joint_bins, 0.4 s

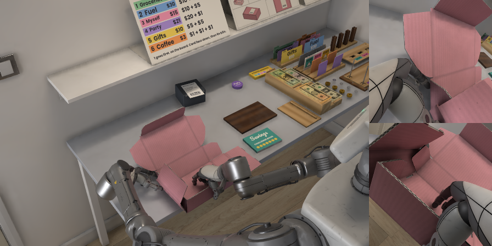R joints 39 24 -66 104 5 -77 69, 603 7 10, 9 2 -100, 98 20 10, 54, tips 11 5 134, 16 105 134, 7 47 80, -11 44 71. L joints 47 28 -25 54 94 -67 10, 732 139 42, -42 -75 -51, -91 35 24, 45, tips 12 -9 134, 16 -93 136, 7 -47 80, -11 -44 71. Torso joints 703. Base. Camera -199 664 1198, 63 -45 -63, -60 -80 -3

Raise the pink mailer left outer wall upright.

128 128 128 128 128 128 128 98 128 128 128 128 128 128 128 128 128 128 128 128 96 140 132 192 115 156 149 108 128 128 128 128 128 128 128 128 128 128 128 128 128 128 128 128
